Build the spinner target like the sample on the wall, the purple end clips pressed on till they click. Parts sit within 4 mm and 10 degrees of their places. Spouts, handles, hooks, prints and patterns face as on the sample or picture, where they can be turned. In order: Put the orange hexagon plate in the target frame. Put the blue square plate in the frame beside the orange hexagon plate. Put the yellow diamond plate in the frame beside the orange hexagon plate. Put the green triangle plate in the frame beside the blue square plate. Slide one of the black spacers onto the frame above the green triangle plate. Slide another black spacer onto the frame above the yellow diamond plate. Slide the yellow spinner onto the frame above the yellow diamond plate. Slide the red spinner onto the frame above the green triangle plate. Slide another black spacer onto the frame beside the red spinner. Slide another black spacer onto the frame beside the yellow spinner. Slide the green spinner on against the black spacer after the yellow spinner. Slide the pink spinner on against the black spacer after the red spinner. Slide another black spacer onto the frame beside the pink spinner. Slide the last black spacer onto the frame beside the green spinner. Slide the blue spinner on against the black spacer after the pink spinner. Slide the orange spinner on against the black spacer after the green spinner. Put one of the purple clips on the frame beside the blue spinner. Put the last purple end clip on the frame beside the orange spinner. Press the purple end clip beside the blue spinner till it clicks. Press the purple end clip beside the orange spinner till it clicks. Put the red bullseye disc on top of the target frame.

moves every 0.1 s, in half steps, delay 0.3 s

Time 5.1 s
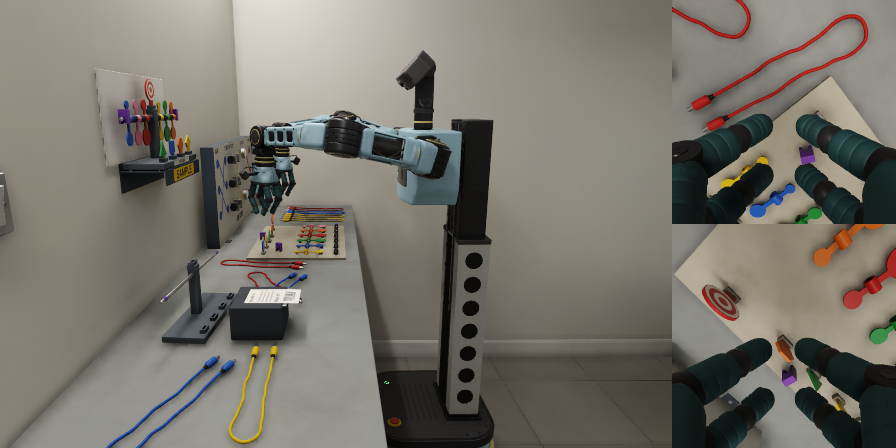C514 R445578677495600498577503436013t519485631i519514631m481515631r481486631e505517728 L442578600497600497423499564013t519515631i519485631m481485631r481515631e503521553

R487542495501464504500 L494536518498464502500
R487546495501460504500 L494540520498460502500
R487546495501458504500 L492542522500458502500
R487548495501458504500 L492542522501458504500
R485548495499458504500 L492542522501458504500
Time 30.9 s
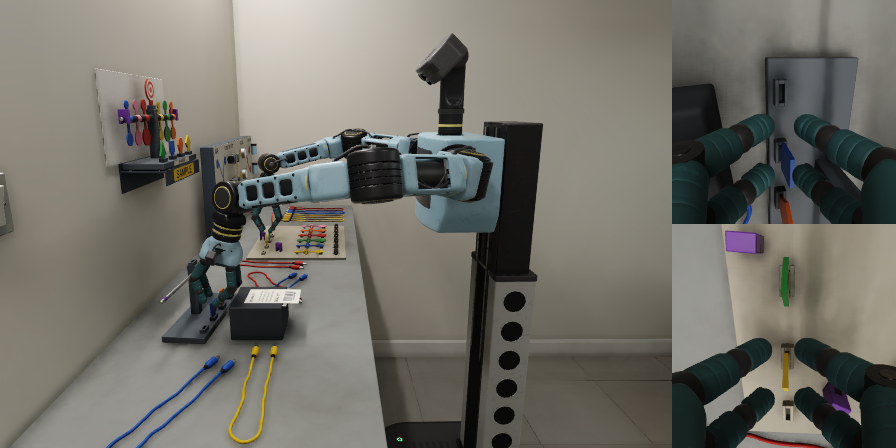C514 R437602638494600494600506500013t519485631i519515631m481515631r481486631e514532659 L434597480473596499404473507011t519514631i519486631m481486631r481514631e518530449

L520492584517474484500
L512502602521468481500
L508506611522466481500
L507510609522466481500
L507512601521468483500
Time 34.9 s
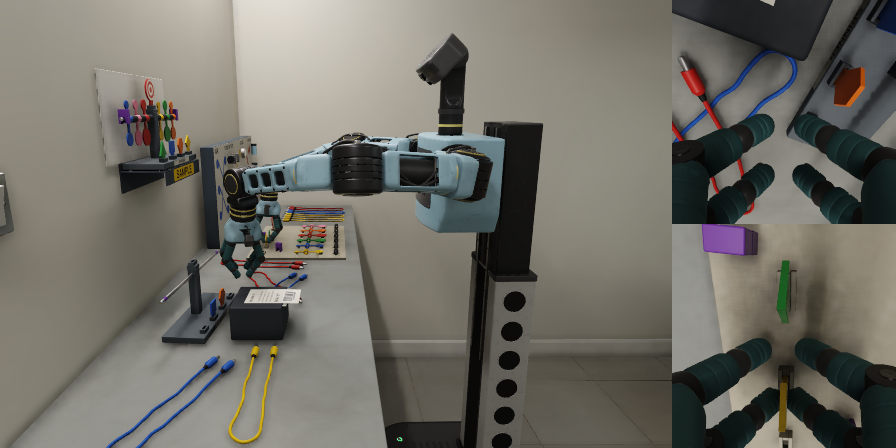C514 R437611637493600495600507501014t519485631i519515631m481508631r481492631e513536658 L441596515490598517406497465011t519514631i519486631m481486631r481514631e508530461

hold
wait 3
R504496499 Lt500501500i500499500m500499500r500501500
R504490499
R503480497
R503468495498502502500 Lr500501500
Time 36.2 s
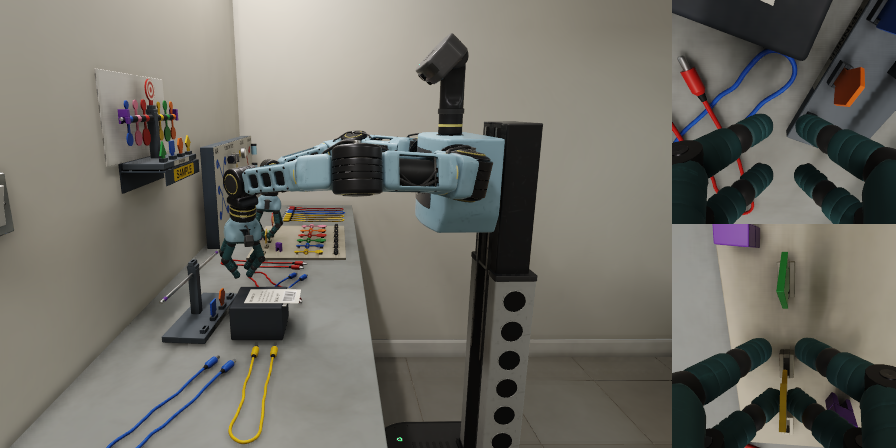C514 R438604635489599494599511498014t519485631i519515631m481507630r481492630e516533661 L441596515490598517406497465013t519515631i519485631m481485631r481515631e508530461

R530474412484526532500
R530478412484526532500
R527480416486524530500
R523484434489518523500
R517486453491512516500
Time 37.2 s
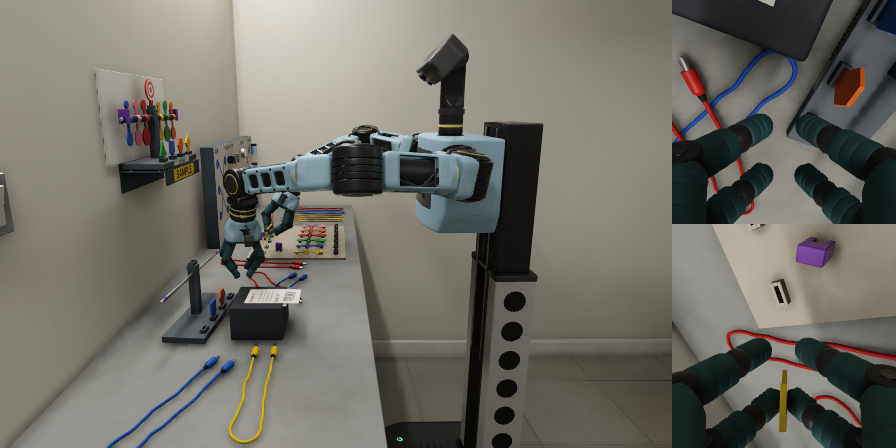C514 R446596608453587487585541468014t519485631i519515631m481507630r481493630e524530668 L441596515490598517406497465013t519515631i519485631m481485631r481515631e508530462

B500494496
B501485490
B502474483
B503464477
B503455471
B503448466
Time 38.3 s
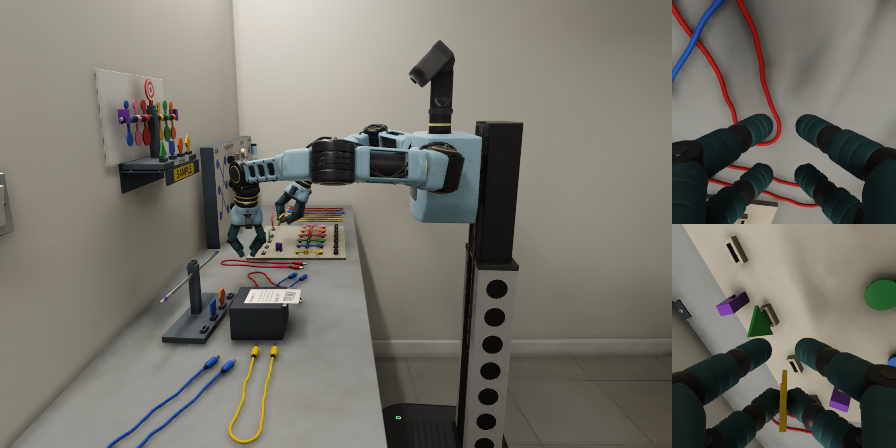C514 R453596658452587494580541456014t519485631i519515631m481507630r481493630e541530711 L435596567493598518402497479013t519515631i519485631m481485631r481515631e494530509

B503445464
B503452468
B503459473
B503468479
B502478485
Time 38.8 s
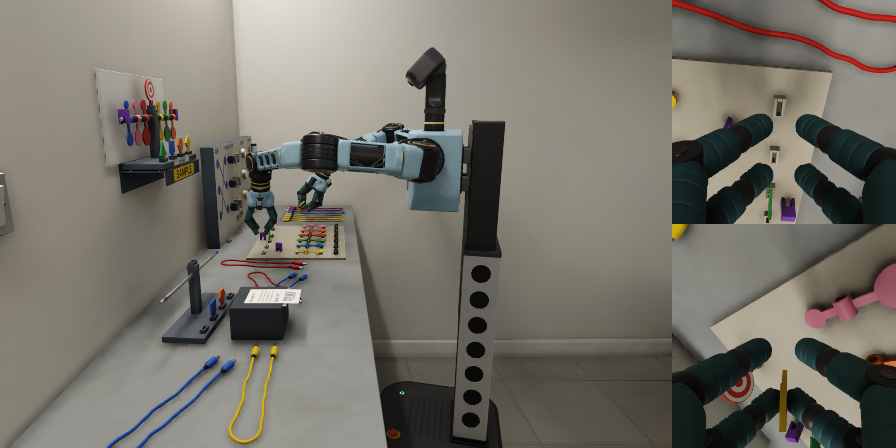C514 R469596708451587501573541445014t519485631i519515631m481507630r481493630e563530746 L438595621495598519400496493013t519515631i519485631m481485631r481515631e487530553

B501489492
hold
hold
hold
hold
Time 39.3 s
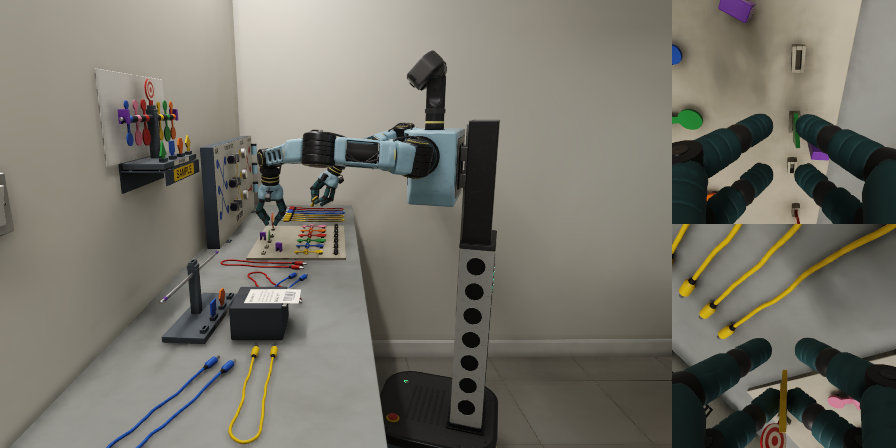C514 R477596728451587504569541441014t519485631i519515631m481507630r481493630e571530757 L441596642496598519400496499013t519515631i519485631m481485631r481515631e486530568

hold
hold
hold
hold
L498504500
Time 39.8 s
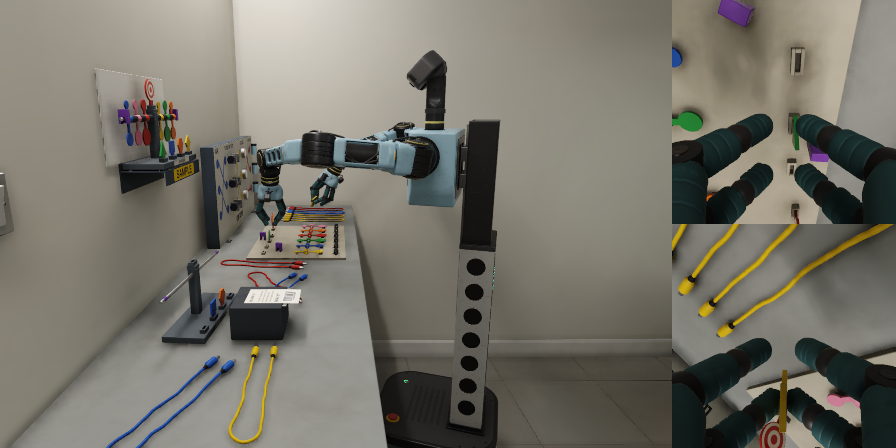C514 R477596727451587504569541441014t519485631i519515631m481507630r481493630e571530757 L441596641496598519400497499013t519515631i519485631m481485631r481515631e486530568

L493512508
L489518515
L485522517
L485522516
L488518511
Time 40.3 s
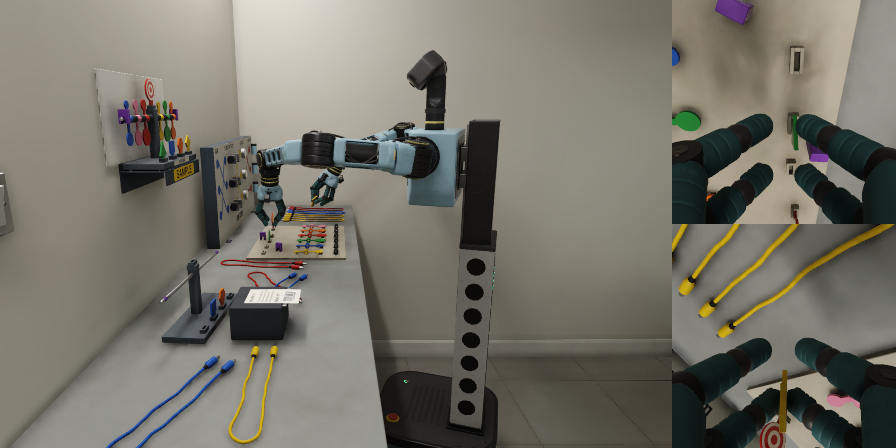C514 R477596727451587504569541441014t519485631i519515631m481507630r481493630e571530757 L440597642497598519400497499013t519515631i519485631m481485631r481515631e486531570

L493510506
hold
hold
hold
L502504500
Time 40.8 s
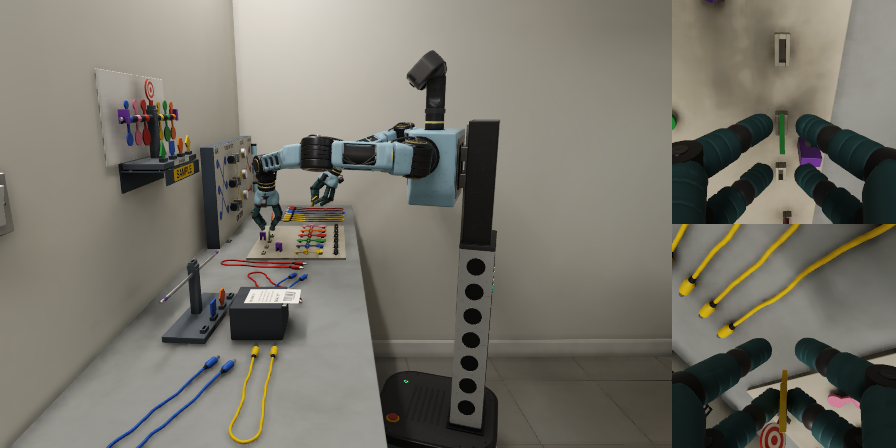C514 R477596727451587504569541441014t519485631i519515631m481507630r481493630e571530757 L437601645497598519400497499013t519515631i519485631m481485631r481515631e485533574

L502510500
L504524499
L504534499498500502500
L504538499
L502534500
L502524498
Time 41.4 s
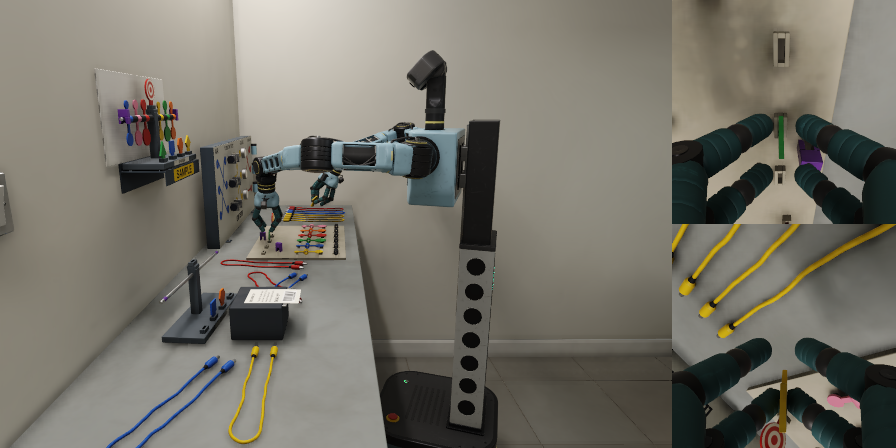C514 R477596727451587504569541441014t519485631i519515631m481507630r481493630e571530757 L437604645496598519400497499013t519515631i519485631m481485631r481515631e485535575

L502512498
hold
hold
hold
Lt500495500i500505500m500510498r500489498
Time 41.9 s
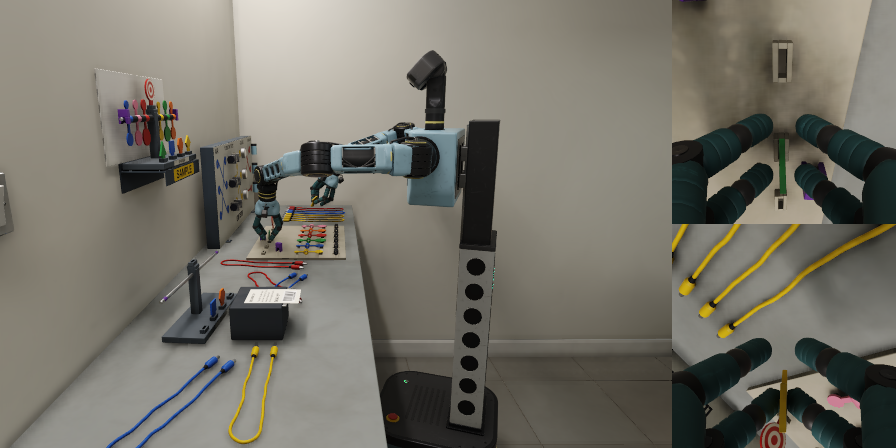C514 R477596727451587504569541441014t519485631i519515631m481507630r481493630e571530757 L437610645496598519400496499013t519515631i519485631m481485631r481515631e485537576

hold
Lm500509498r500491498
Lm500506498r500495499
Lm500509497r500492497
Lm500513495r500489496
Lm500516493r500486494
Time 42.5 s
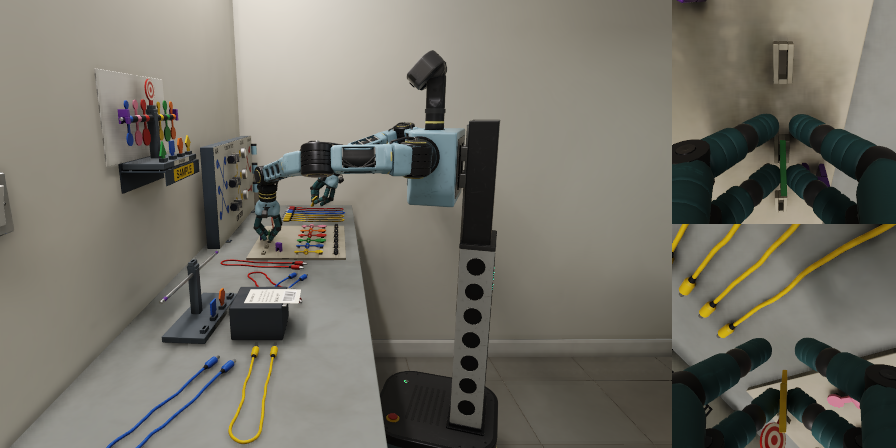C514 R477596727451587504569541441014t519485631i519515631m481507630r481493630e571530757 L437610645496598519400496499004t519510631i519490631m481491630r481508630e485537576

Lm500518491r500483492
Lm500518490r500482490
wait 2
R496498491 L502496500
R490498484500498498500 L502492500
R485498479 L502484498
R486498481500498498500 L501474496
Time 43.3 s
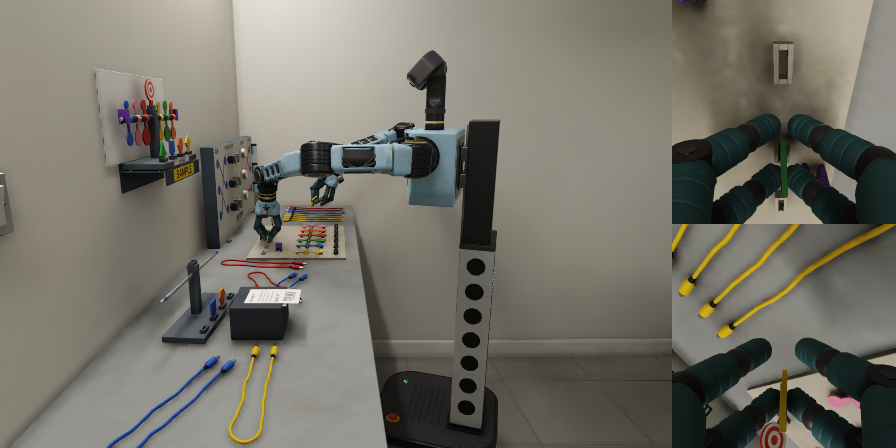C514 R477596727451587504569541441014t519485631i519515631m481507630r481493630e571530757 L437610645496598519400496499004t519510631i519490631m481493630r481507630e485537576

R491498486 L501462484502502502500
R496498493 L499454467505506503500
R501498496498498500500 L497450439507510505500
L496450415509514504500
L494454397511516506500
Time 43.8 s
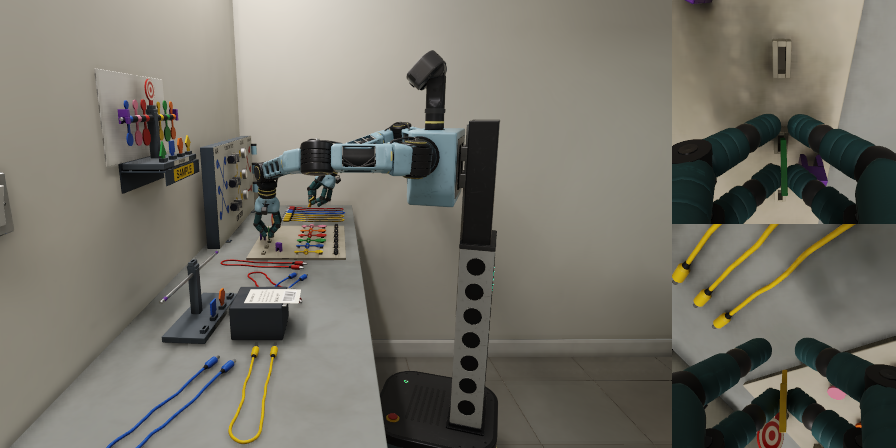C514 R474596724453588503571540442014t519485631i519515631m481507630r481493630e566529755 L437605644495598519400495500004t519510631i519490631m481493630r481507630e485535572

L492456389512516508500
L492456387512518508500
L492458387512518508500
L493458391512518508500
L495462399510516508500
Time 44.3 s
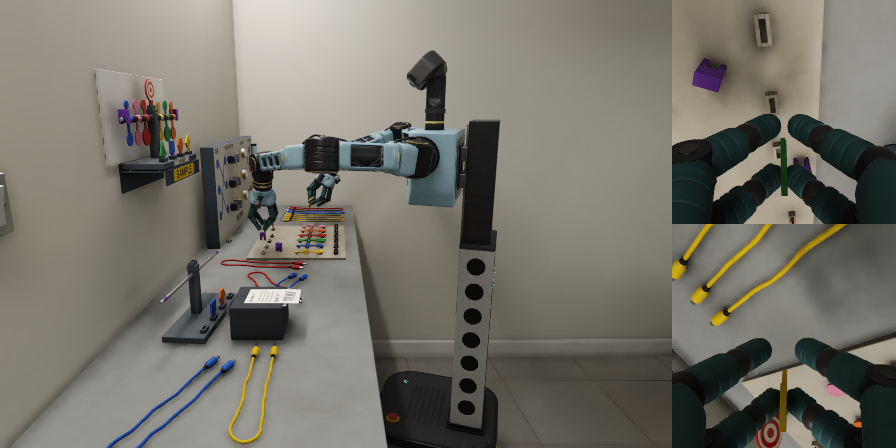C514 R474596723453588502571540442014t519485631i519515631m481507630r481493630e567529755 L435595624493596528401489510003t519510631i519490631m481493630r481507630e492532550

L495470421507512505500
L496480446505508503500
L498488474
L502494489
hold
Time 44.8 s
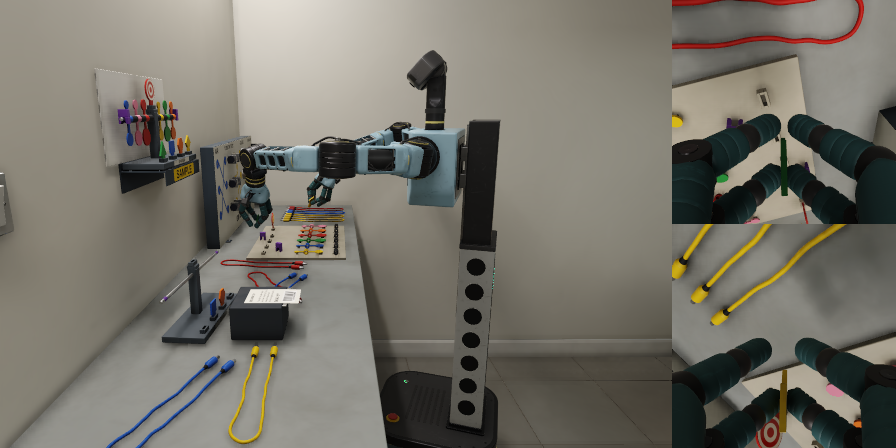C514 R474596723453588502571540442014t519485631i519515631m481507630r481493630e567529755 L434587603491593536404483520003t519510631i519490631m481493630r481507630e500533537

hold
hold
B499503502
B498511507
B495523514
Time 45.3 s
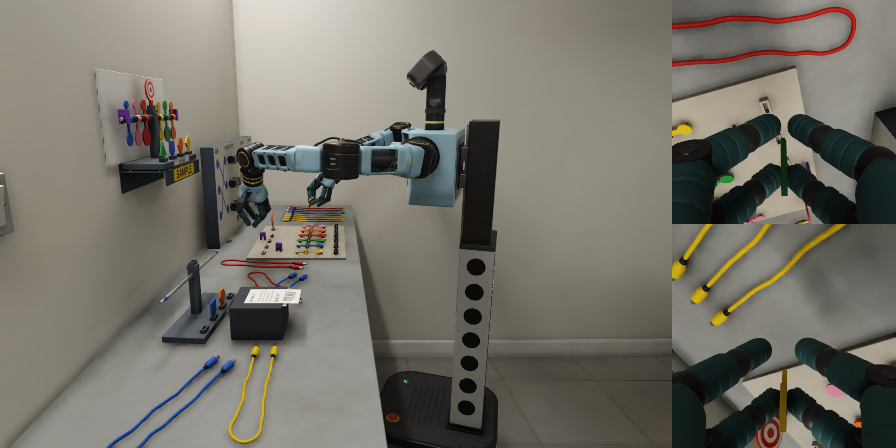C514 R474596723453588502571540442014t519485631i519515631m481507630r481493630e567529755 L433586601491593537404483521003t519510631i519490631m481493630r481507630e501533536

R500496492502500500500 B492535522
B489546529
B488553534
B487557536
B486559537
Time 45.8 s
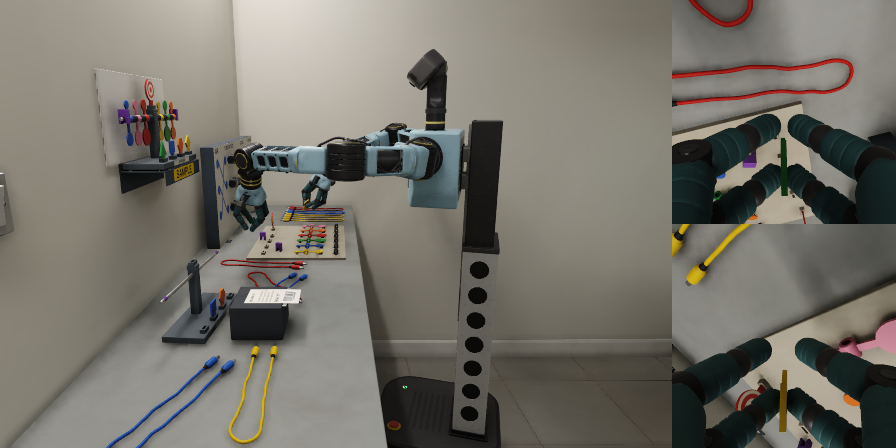C514 R466596702453588499575540447014t519485631i519515631m481507630r481493630e557529739 L434586577489593536403483515003t519510631i519490631m481493630r481507630e506533516

B485558537
B486554535
B489548531
B491540526
L500498508500500500500 B493530519
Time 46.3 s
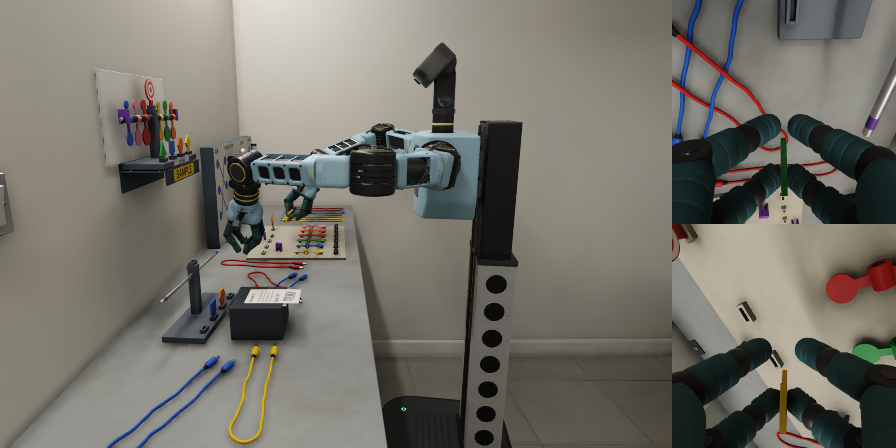C514 R456595651453588493581540458014t519485631i519515631m481507630r481493630e541529702 L441586523484593535402483502003t519510631i519490631m481493630r481507630e520533474

B496518512
B499508505
B501508505
B501518511
B501531519
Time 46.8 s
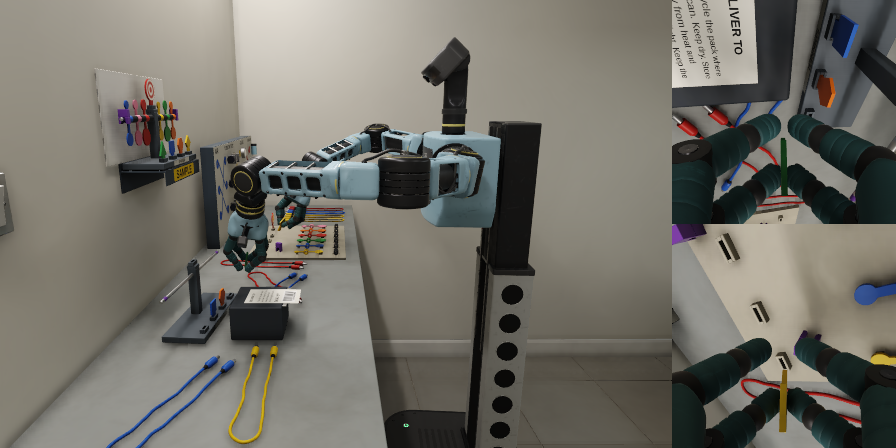C514 R453595628454588490584540463014t519485631i519515631m481507630r481493630e535530684 L447586500482592534402482495003t519510631i519490631m481493630r481507630e529533456

B501542525
B502550530
B502555534
B501558536
B501559536
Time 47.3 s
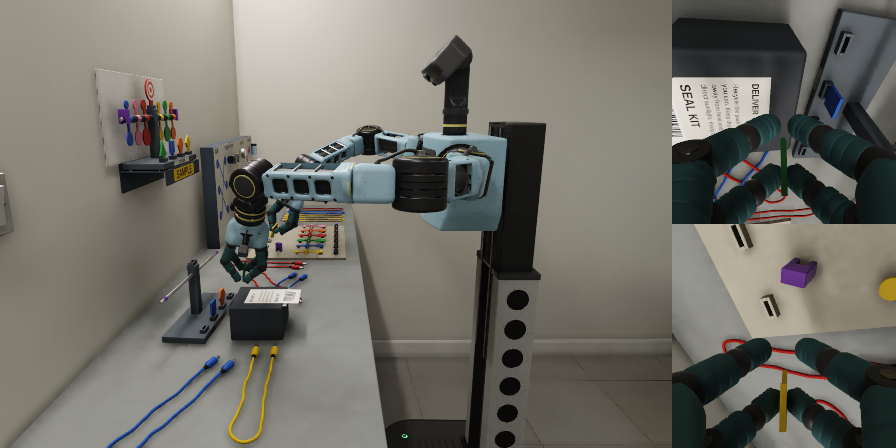C514 R448595601455588487586540469014t519485631i519515631m481507630r481493630e524529662 L450586472480592532402483488003t519510631i519490631m481493630r481507630e536534434

B501557535
B501552533
B501545528
B501536522
B501526516
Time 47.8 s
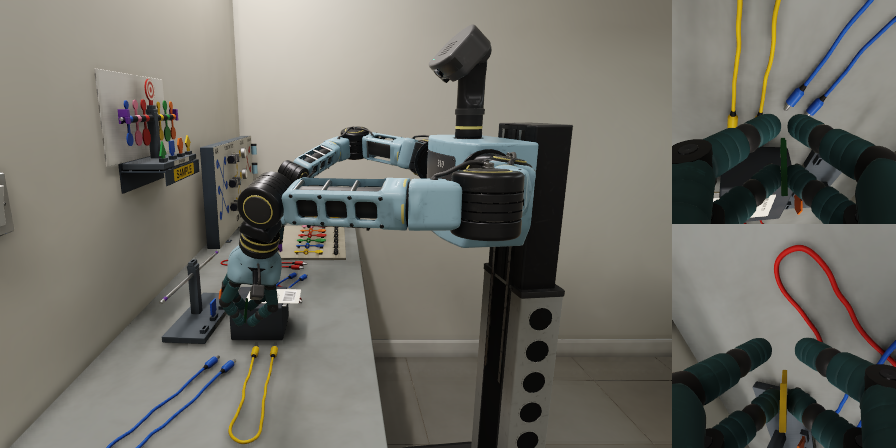C514 R443595551457588481590540481014t519485631i519515631m481507630r481493630e511529623 L463586424475592529405483475003t519510631i519490631m481493630r481507630e553533397

B501514509
hold
hold
hold
hold
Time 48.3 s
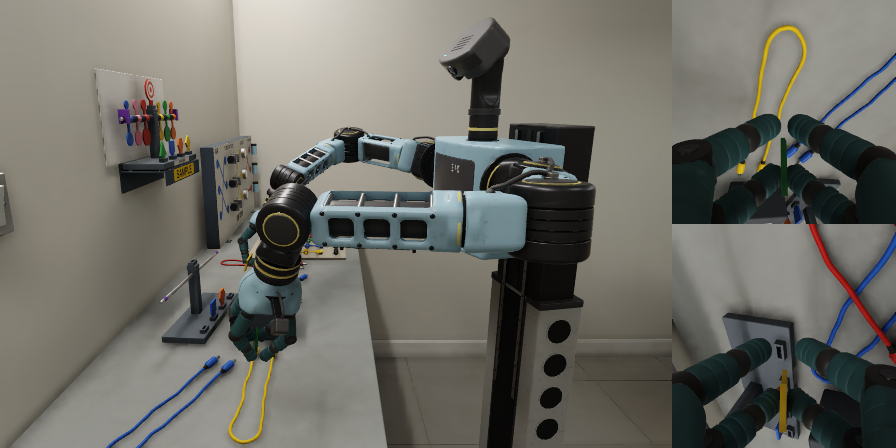C514 R443595531458588479591540485014t519485631i519515631m481507630r481493630e507529607 L469586405474592528406483470003t519510631i519490631m481493630r481507630e560533384

hold
hold
hold
hold
R495508495
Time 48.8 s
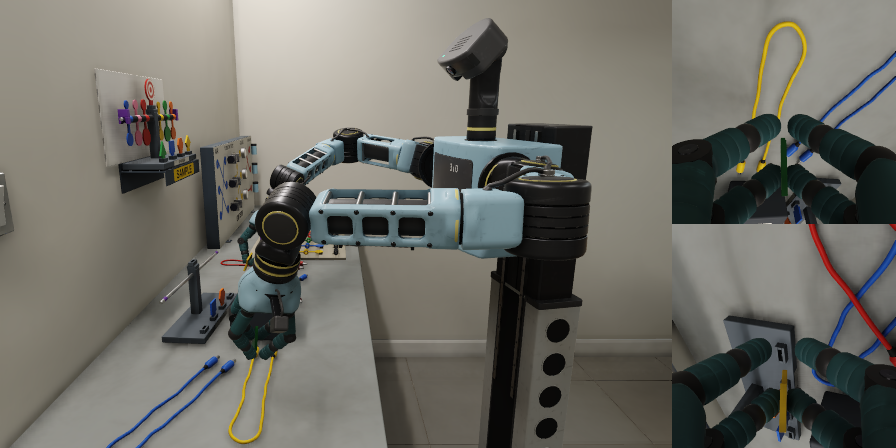C514 R443596532458588479591540485014t519485631i519515631m481507630r481493630e507529607 L469586406474592528406483470003t519510631i519490631m481493630r481507630e560533384

R489518486
R477534476
R469544472
R468546474
R474542483
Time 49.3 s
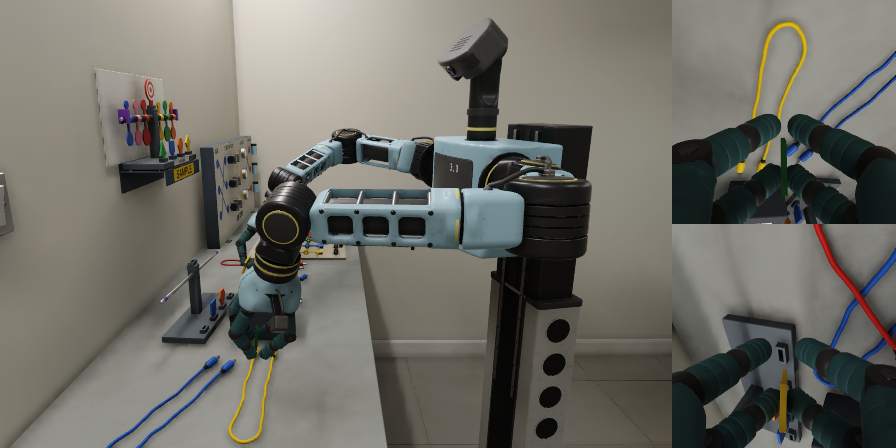C514 R441599530458588479591540485014t519485631i519515631m481507630r481493630e505530604 L469586406474592528406483471003t519510631i519490631m481493630r481507630e560533384

R482530492498502500500
R489518496
R494508499
hold
R500500502
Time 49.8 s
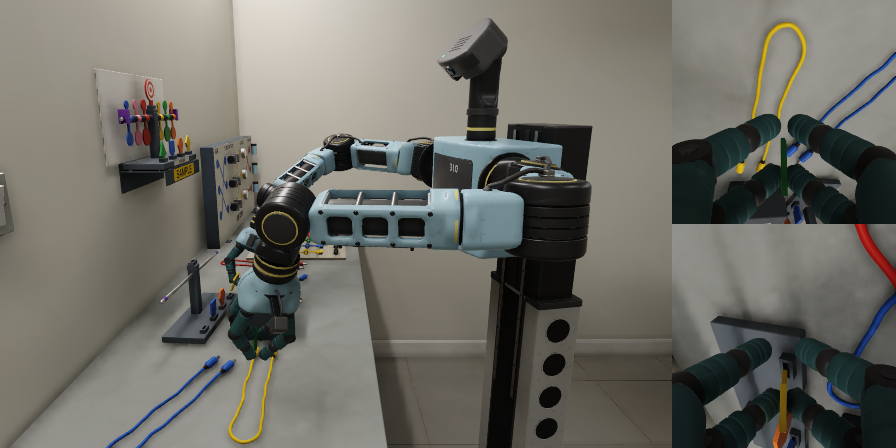C514 R435607526458588478591539485014t519485631i519515631m481507630r481493630e501534597 L469586406474592528406483471003t519510631i519490631m481493630r481507630e560533384

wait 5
R502500500
R502502500500498500500
hold
R504502501
hold
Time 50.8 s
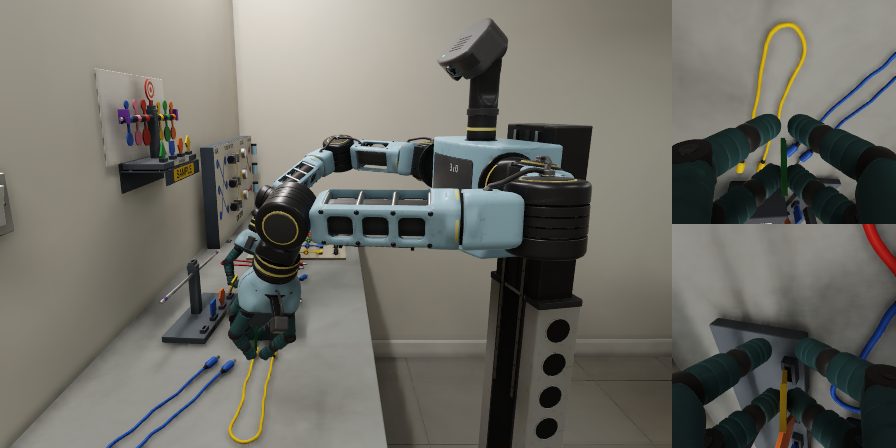C514 R434608526458588478591539484014t519485631i519515631m481507630r481493630e500535597 L469586406474592528406483471003t519510631i519490631m481493630r481507630e560533384

R505502503
hold
R499500504499498488500
R495500505500496473500
R491498504501494465500
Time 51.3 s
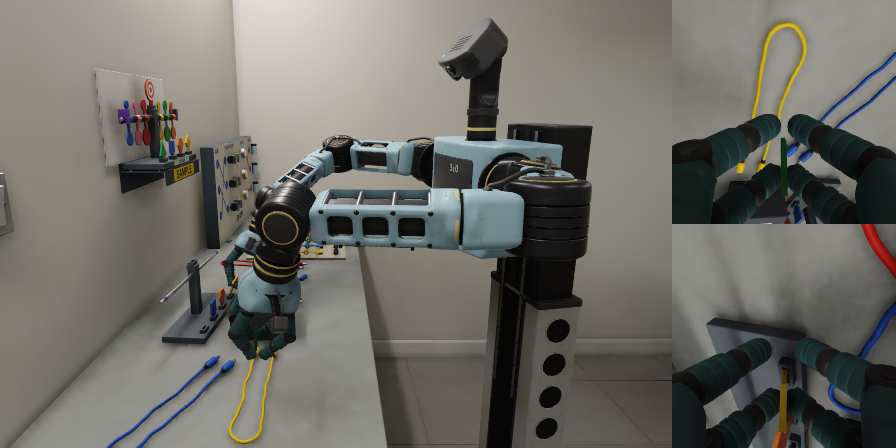C514 R435608526458588478591539485014t519485631i519515631m481507630r481493630e500535597 L469586406474592528406483471003t519510631i519490631m481493630r481507630e560533384

R490500500505492464500
R489498498511494467500
R490498494518496470500
R494498493522498477500
R498498492521498483500
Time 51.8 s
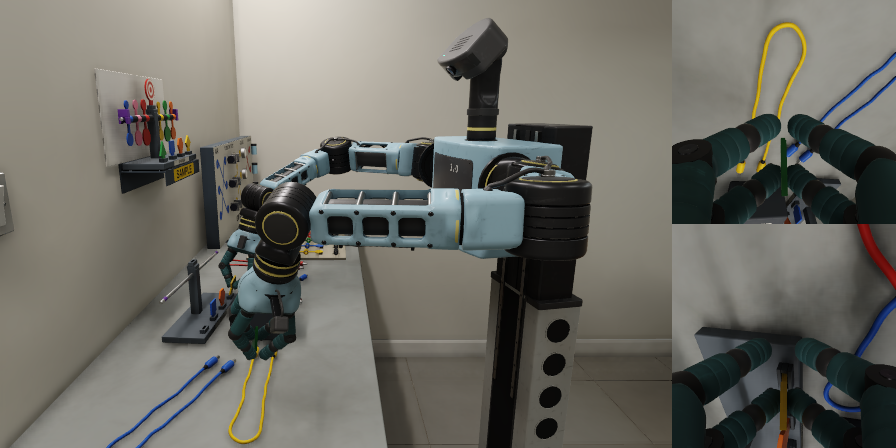C514 R433609526478595479597520489014t519485631i519515631m481507630r481493630e497536589 L469586406474592528406483470003t519510631i519490631m481493630r481507630e560533384

R501498494517500492500
R502500498513500495500
hold
hold
R500498502
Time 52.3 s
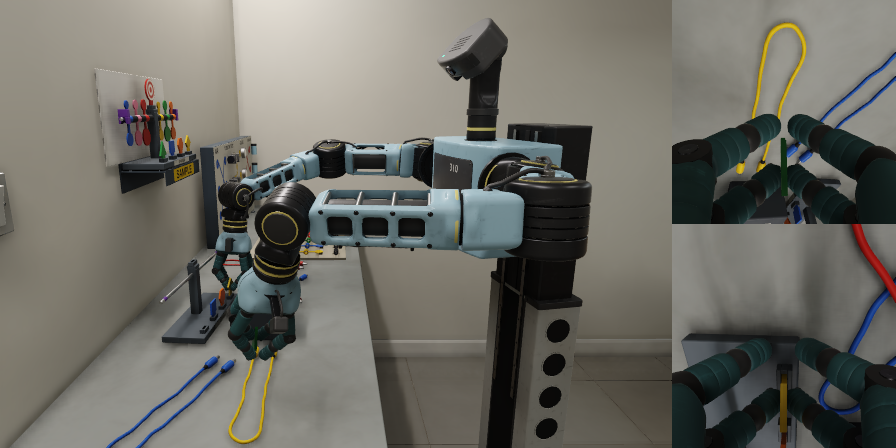C514 R432609525493599492600506493014t519485631i519515631m481507630r481493630e493536577 L469586406474592528406483471003t519510631i519490631m481493630r481507630e560533384

hold
hold
Rm500498499r500502499 L499508494
Rm500499500r500501500 L492518483
Rt500499500i500501500m500501500r500499500 L485534470500500502500
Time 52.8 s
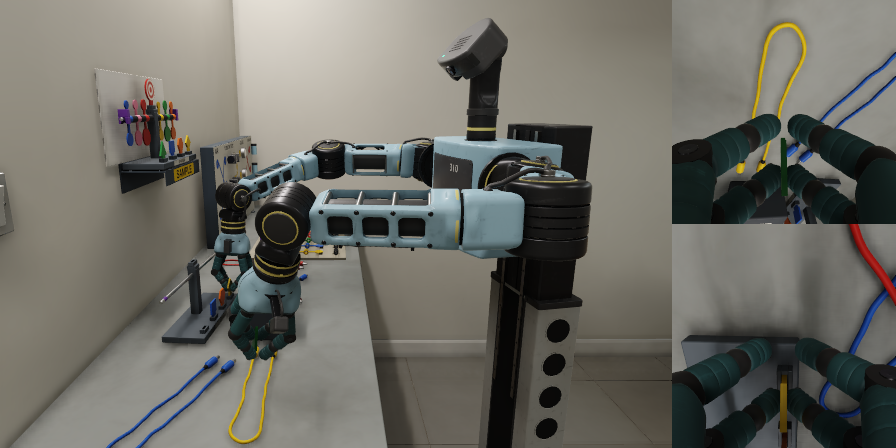C514 R432609525494600495600506493014t519485631i519515631m481507630r481493630e493537576 L469586406474592528406483471003t519510631i519490631m481493630r481507630e560533384

Rt500496500i500504500m500502500r500498500 L481544461
R503498505m500503499r500496499 L484542463
R504498511t500498500 L487532470
R505496522500500502500i500501500m500507500r500494500 L493518485
R507494531r500495501
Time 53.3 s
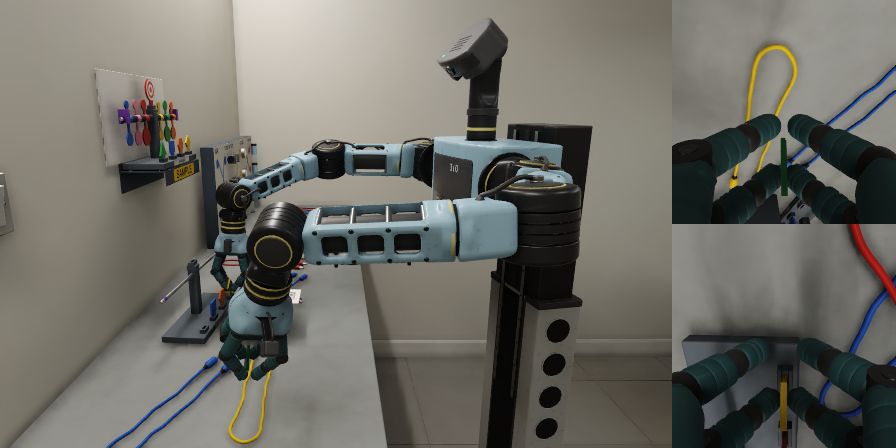C514 R432609525494600495600506493019t519482631i519517631m481510631r481490630e493537576 L466593400474592529406482471003t519510631i519490631m481493630r481507630e557536385

R510490537499500504500r500495501
R517484539499500506500m500503501
R526472537500500508500e517472552 L502496502
R536462533502498510500m500501500
R543458530501490506500
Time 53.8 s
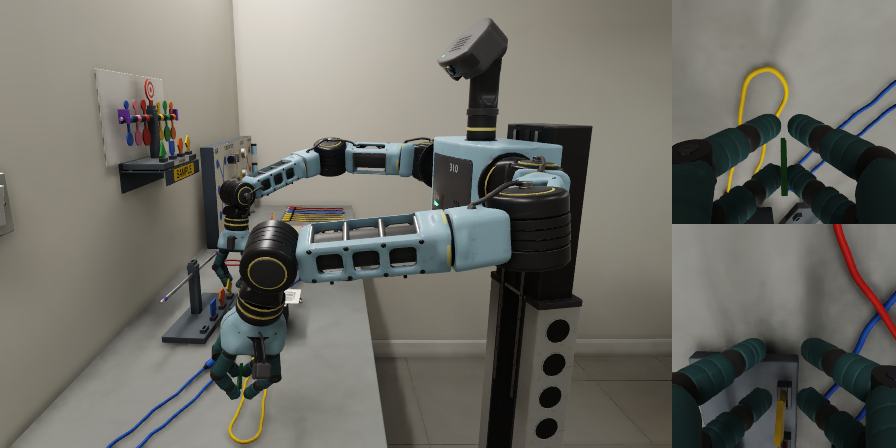C514 R433607531491599495599509493021t519481631i519518631m481517631r481483631e495535583 L465596397473592528406482471003t519510631i519490631m481493630r481507630e556537385

R549460526502482502500
R549470530503474497500
R548480533507466492500
R544488535506462490500
R544490535506460490500
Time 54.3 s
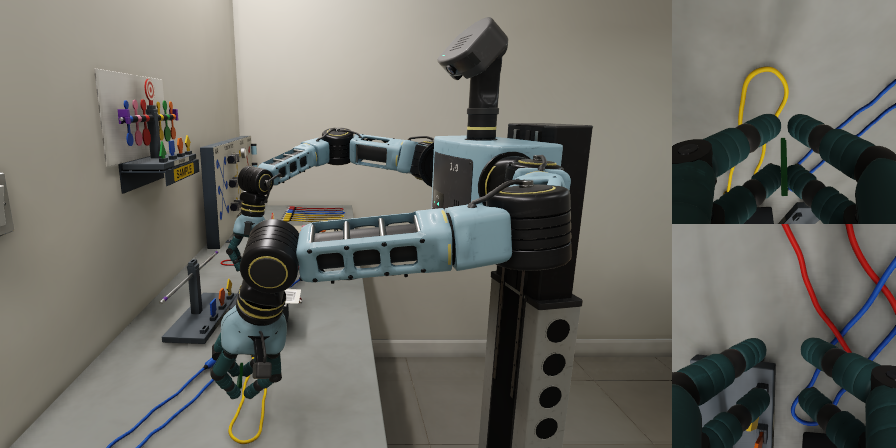C514 R442599537487599495599513502021t519482631i519518631m481518631r481482631e500528595 L465596397473592528406482470003t519510631i519490631m481493630r481507630e556536385

R544490535506460490500
R546490533506460490500
R544490532506462490500
R539492530506464490500
R532494524505472493500
